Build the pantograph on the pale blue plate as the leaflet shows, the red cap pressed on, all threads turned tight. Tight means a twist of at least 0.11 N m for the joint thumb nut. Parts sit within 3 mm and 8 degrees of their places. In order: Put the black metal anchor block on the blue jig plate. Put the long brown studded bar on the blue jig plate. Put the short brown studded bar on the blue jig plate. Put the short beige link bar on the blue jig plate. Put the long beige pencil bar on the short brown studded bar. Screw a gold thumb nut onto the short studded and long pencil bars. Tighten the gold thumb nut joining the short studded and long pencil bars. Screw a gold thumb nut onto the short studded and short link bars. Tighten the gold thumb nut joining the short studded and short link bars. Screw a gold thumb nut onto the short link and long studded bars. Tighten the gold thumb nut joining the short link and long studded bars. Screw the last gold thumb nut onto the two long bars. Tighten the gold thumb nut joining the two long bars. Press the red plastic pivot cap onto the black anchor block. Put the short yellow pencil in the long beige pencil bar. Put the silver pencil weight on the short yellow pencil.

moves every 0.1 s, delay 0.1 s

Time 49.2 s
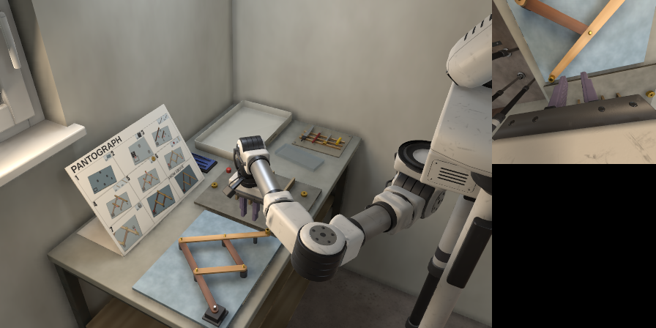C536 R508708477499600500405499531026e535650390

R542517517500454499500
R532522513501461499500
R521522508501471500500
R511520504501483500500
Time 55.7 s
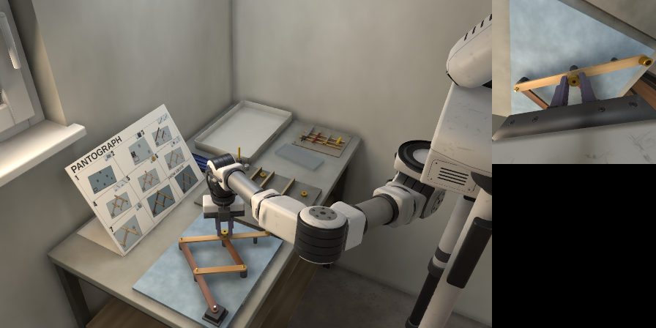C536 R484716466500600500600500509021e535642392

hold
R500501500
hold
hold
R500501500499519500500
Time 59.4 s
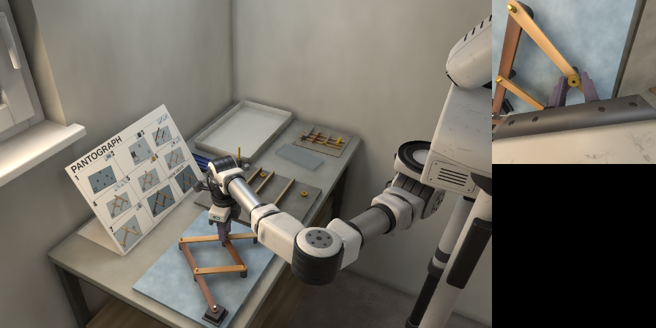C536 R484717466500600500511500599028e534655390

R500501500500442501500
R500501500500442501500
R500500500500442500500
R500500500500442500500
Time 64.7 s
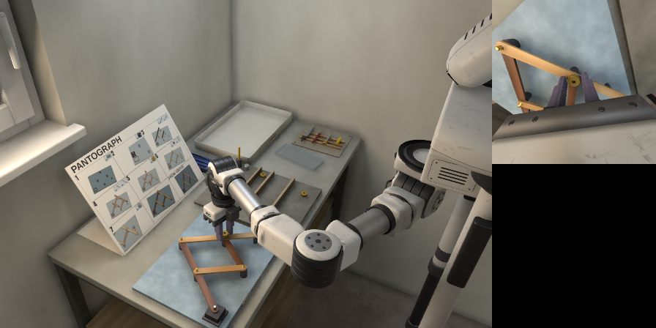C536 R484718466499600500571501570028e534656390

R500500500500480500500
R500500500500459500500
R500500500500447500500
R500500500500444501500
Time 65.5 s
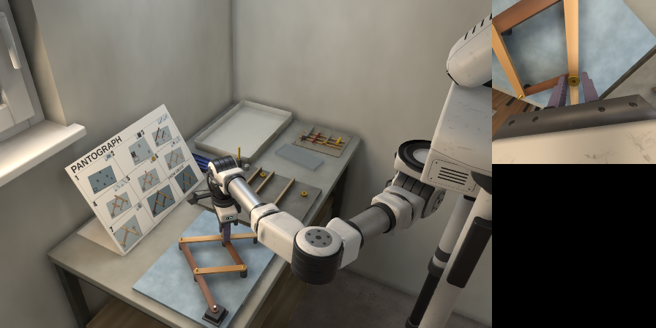C536 R484718466499600500451500587028e534654390

R500500500500442500500
R500500500500442501500
R500500500500442501500e501499499
R500500500500442501500
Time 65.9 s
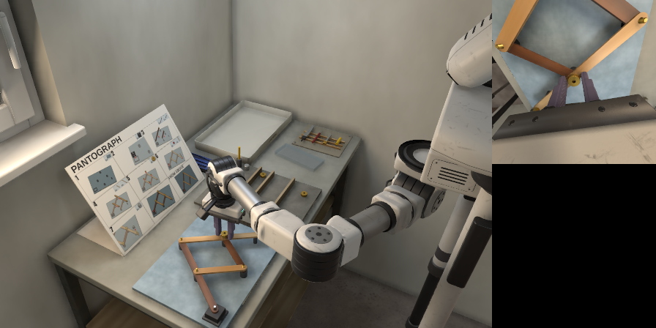C536 R484718466499600500405500532028e534652390

R500500500500442500500
R500499500501442500500
R500500500501442501500
R500500500500442501500
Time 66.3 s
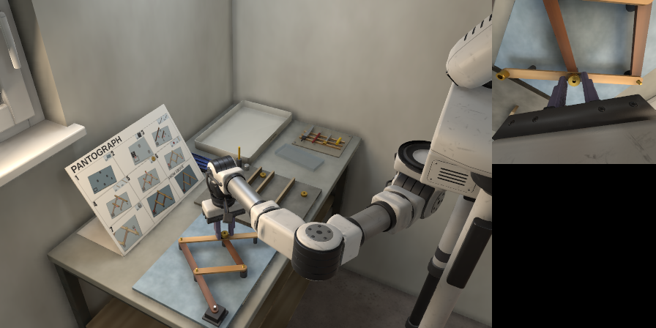C536 R484718466500600500418500442028e534651390

R500500500500442500500
R500500500500442500500e500499500
R500500500500442501500
R500500500500442501500
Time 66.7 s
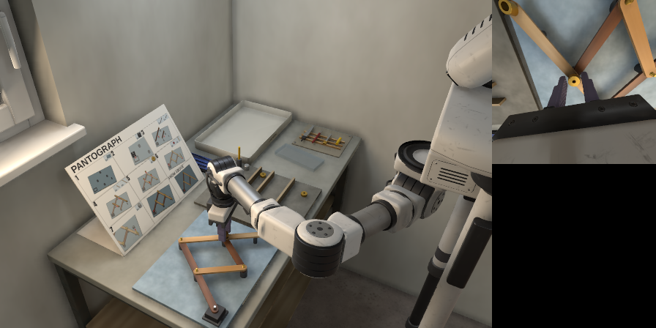C536 R484718466500600500478500402028e534650391

R500500500500442500500
R500500500500442500500
R500500500500442501500
R500500500500443501492
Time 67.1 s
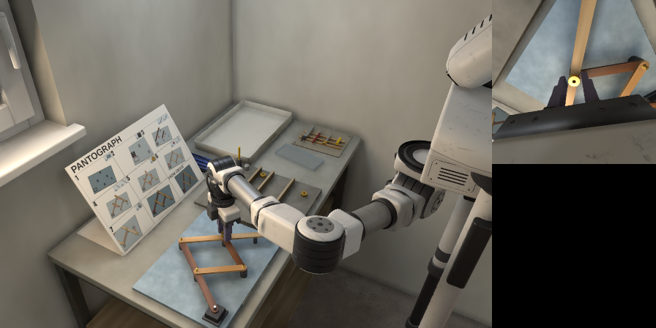C536 R484718466500600500557500418028e534647391

R500500500500447500500
R500500500500458500500
R500500500500492500500
R500500500500528500492
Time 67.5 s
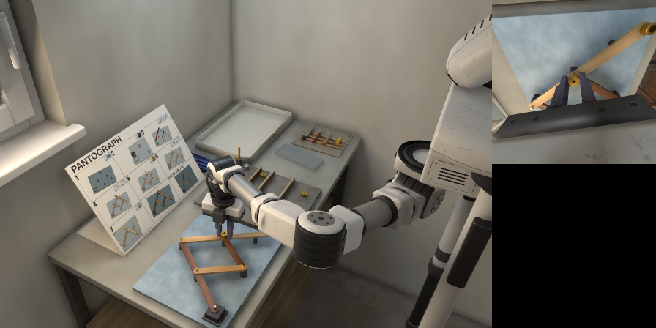C536 R484718466500600500594500467022e534644392

R500500500500550500500
R500500500500557500500e499510499
R500500500500558499500
R500500500500558499500
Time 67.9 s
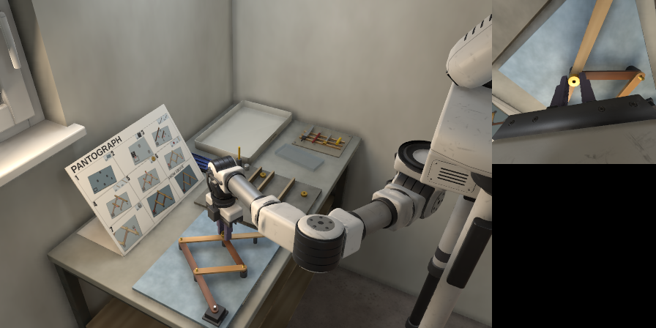C536 R484718466499600500554500416021e534647391

R500500500500558500500
R500500500500558500500
R500500500500558499500
R500500500500558499500
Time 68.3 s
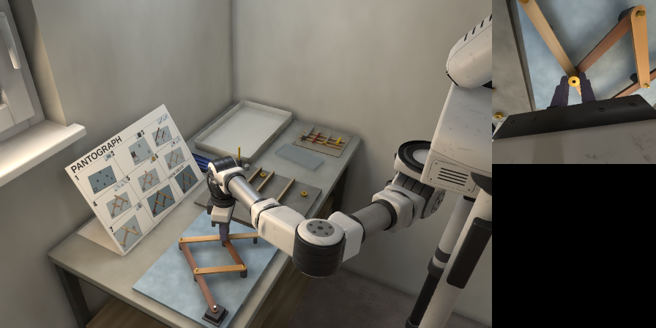C536 R484718466500600500464500407021e534650391

R500500500500558500500
R500500500500558500500
R500500500499558500500e499507500
R500500500499558499500
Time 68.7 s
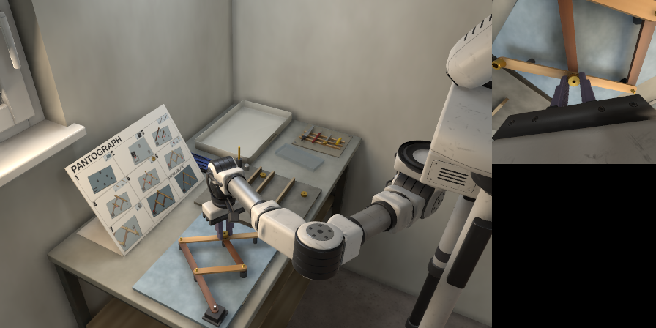C536 R484718466499600500407499464021e534652390

R500500500500558499500
R500500500500558499500
R500500500500558500500
R500500500500558500500
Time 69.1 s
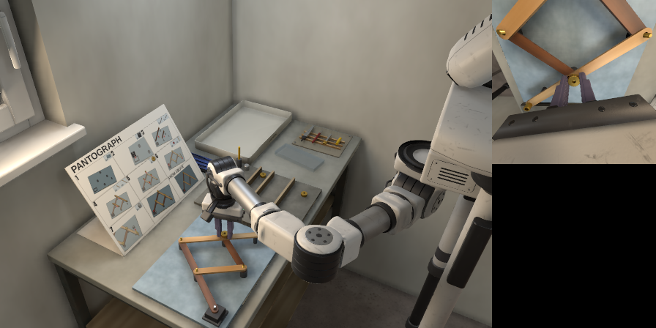C536 R484718466500600500406500535021e534653390

R500500500500558500500
R500500500499558499500
R500500500499558499500
R500500500500558499500e499505501
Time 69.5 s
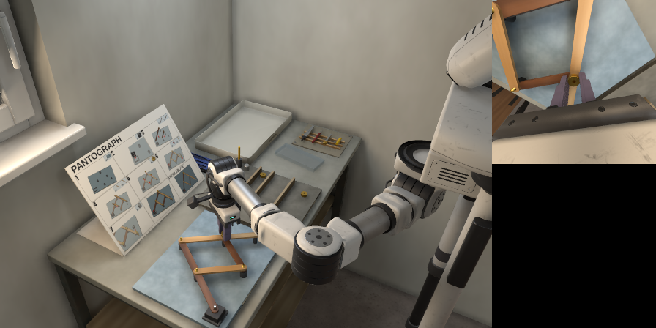C536 R484718466500600500473500596021e534654390

R500500500500558500500
R500500500500557500510
R500500500500553500507
R500500500500542499500
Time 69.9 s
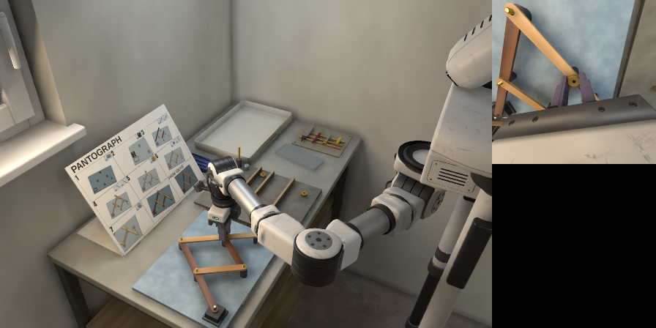C536 R484718466499600500543500590021e534655390

R500500500500508500500
R500500500500472500500
R500500500500450501500
R500500500500444500500e500500500
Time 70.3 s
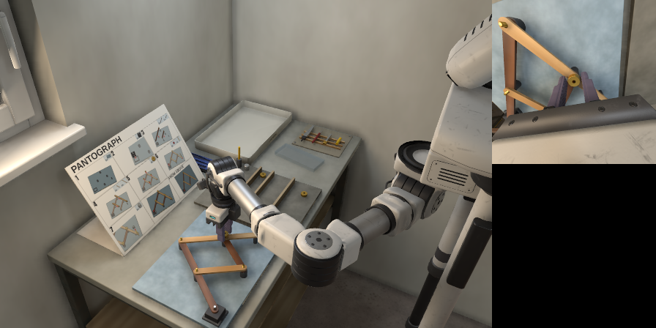C536 R484718466499600500531500595028e534655390

R500500500500442500500
R500500500500442500500
R500500500500442501500
R500500500500442501500
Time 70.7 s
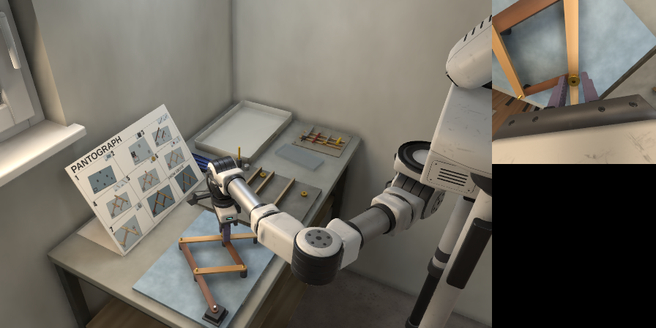C536 R484718466499600500451500587028e534654390

R500500500500442500500
R500500500500442500500e499500501
R500500500500442501500
R500500500500442501500
